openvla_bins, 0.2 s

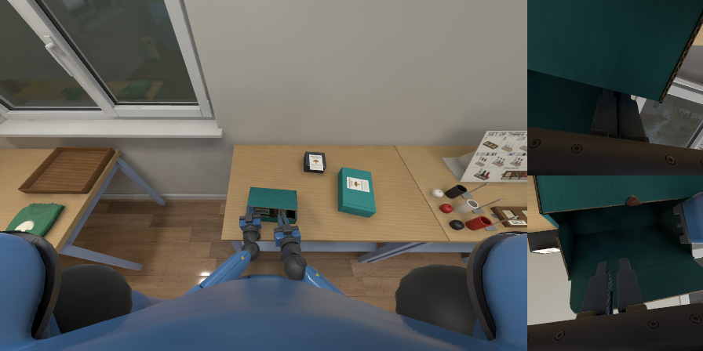R 79 183 754, -11 -49 86, -99 10 -6, 12. L -62 141 861, -4 -74 67, -99 13 8, 6. Base. Head 0 55. Camera 889, 0 -57 -82

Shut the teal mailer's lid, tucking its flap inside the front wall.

112 126 112 105 119 120 27 128 128 128 128 128 128 12 128 128 128 128 128
